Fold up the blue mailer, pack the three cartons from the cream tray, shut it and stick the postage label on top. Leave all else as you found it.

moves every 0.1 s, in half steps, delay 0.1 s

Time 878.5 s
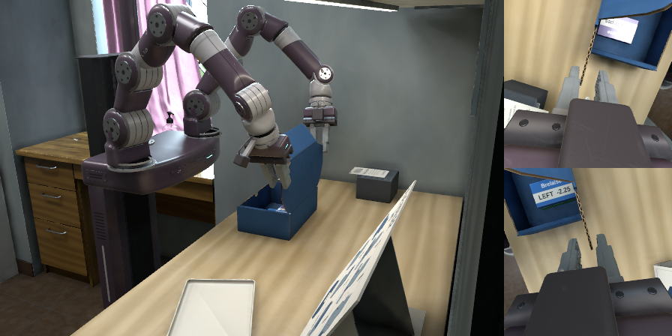C517 R518587517527591532586492450015e454494529 L548587587494591458406508532015e500491627

L497498497
R499498501
Le500504500
Re503496497
hold
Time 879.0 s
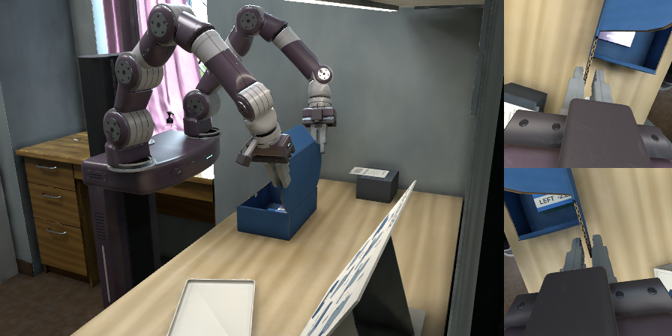C517 R518587518527591532586492450015e455493529 L548588586494591458406508532015e500491626

hold
Le496510502
Re501500499
hold
hold
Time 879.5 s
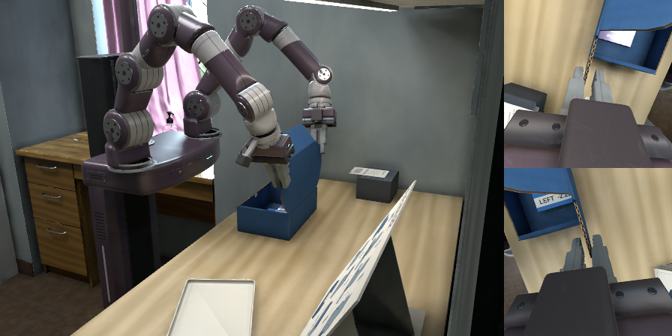C517 R518587518527591532586492450015e455493529 L548587586494591458406508532015e500491626

Re499508501 Le494512500
hold
hold
R496498502500500500485 L497496500500500500485
R494500503 L493500502
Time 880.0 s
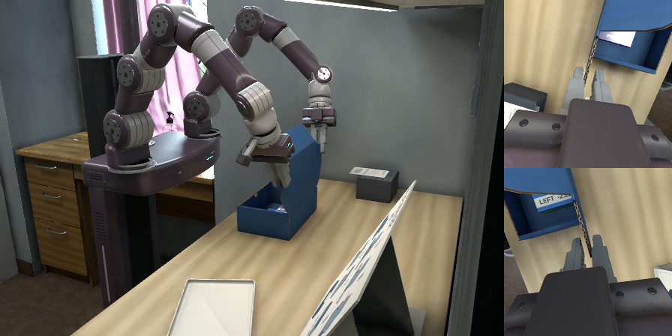C517 R518587518527591532586492450015e454494529 L548587586494591458406508532009e499492626

R492500503 L492500503
R488498508 L486500506
R483498509501510499500 L483500506499490501500
R484500512503530500500 L482500505497470503500
R484500515507548501500 L478500504496452504500
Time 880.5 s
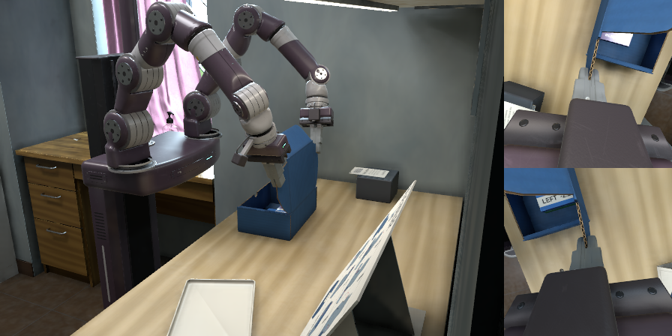C517 R515587519530590530583491445002e451491531 L545587587497590458404508526002e496490628

R482500519508562500500 L475500501495438506500
R484500523508572500500 L471500496493430507500
R489500527510576501500 L469500493493424507500
R491498530510576501500 L470498489493424507500
R496498529508574500500 L474498484492426506500
